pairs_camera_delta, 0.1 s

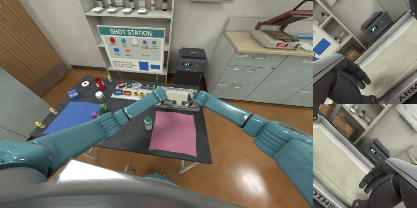R 232 -11 731, 2 52 85, 14 -85 52, 26, tips 15 26 124, 21 67 125, 4 67 125. L 46 -29 747, 2 53 85, -13 84 -52, 25, tips 15 -27 124, 21 -67 125, 4 -67 125. Base. Camera 608, 0 -63 -78

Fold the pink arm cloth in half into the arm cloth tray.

R: position x=+1 y=-11 z=-17 rotation rx=-1.0 ry=+0.0 rz=+0.0 grip=+6 thumb thumb_x=+0 thumb_y=-2 thumb_z=+0 index index_x=+0 index_y=+2 index_z=+0 middle middle_x=+0 middle_y=+2 middle_z=+0 | L: position x=+0 y=-11 z=-17 rotation rx=-1.5 ry=-0.4 rz=+0.3 grip=+4 thumb thumb_x=+0 thumb_y=+2 thumb_z=+0 index index_x=+0 index_y=-2 index_z=+0 middle middle_x=+0 middle_y=-2 middle_z=+0 | base forward=+0 left=+0 turn_left=+0.0
